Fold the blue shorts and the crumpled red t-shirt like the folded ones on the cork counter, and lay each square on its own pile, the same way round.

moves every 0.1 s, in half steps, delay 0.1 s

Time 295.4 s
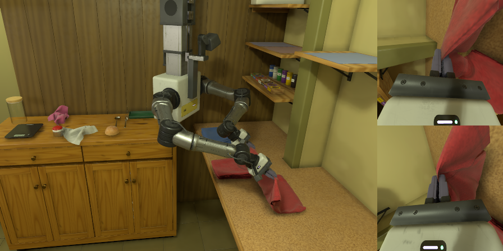C522 R601663513583555494444583496002e484621532 L593663580583555493444583496003e587617655

Re496524499 Le502516501
Re497522500 Le500514503
Re497524500 Le500516503
Re497526500 L500502500e500518503
R500500500e497522500 Le500516503
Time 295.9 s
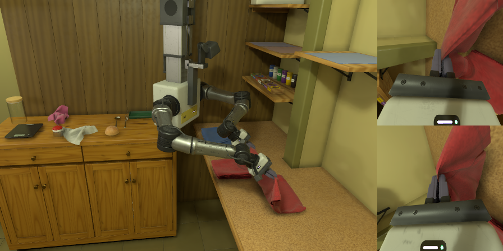C522 R601663513583556494444583496002e483628532 L593663580583555493444583496003e588622656

Re498516499 Le499512502
L500500500
Re500512500 Le500510500
hold
Re500512500 Le500510500
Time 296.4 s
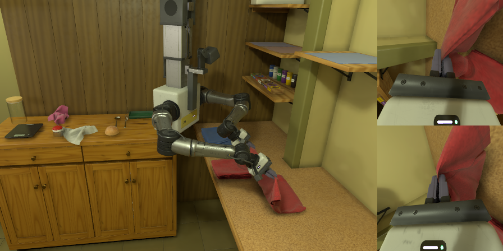C522 R602662514583555494444583496002e483632532 L593663580583555493444583496003e588625657

R500500500
hold
hold
hold
hold
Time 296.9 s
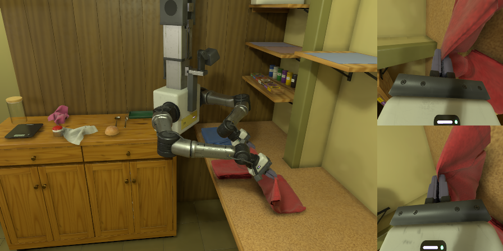C522 R601663514583555494444583496002e483634532 L593663580583555493444583496003e588626657

hold
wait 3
R506500502 L503502502 B500500499
R513500507 L508502506500498500500 B499499496
R521500512500498500500 L515500510500496500500 B499499493
R526500516500496500500 L517500514500496500500 B498499491
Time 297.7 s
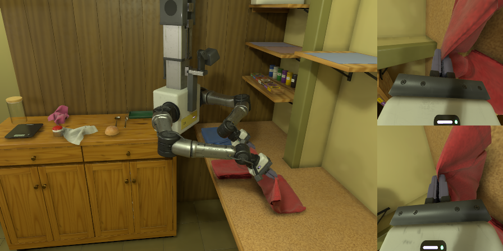C522 R602663514583555494444583496002e483634532 L593663580583555493444583496003e588626657

R535502520500494500500 L523500519500496500500 B497498488
R541502525500494500500 L530500524500494500500 B497497486
R546500525500494500500 L531500525500492500500 B497497483
R551498532498492499500 L535500527500492500500 B497497481
R556500535500492500500 L538500532500492500500 B496497480
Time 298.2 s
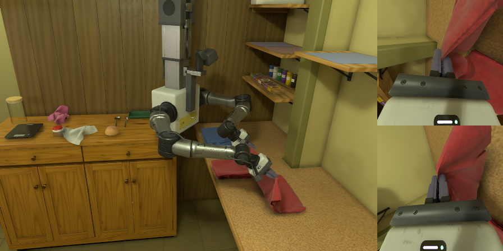C522 R602663513583555494444583496002e484635534 L593663580583555494444583495003e590626656

R560502536500492500500 L539500535500492500500 B496497479
R562502540500492500500e559500518 L540500536500492500500 B496496478
R564498538500492500500e560496519 L543500536500490500500e528494530 B496496477
R564496538499490502500e562500520 L543500536500490500500e526490529 B496496477
R564500541499490502500e561506522 L542500538500490500500 B496496477
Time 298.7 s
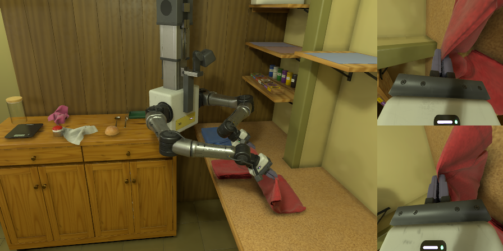C522 R602663513583555494445583496002e485635537 L593663580583555494444583495003e593626654

R564502541500492500500e560508523 L543500536500490500500 B496496478
R559500538500492500500e557506524 L542500535500492500500 B496496479
R556502535500492500500e552506520 L537502534502492501500 B496497480
R550500533500494500500e549504521 L534498532500492500500 B497497481
R547500531500494500500e545504520 L532498528500494500500 B498497483
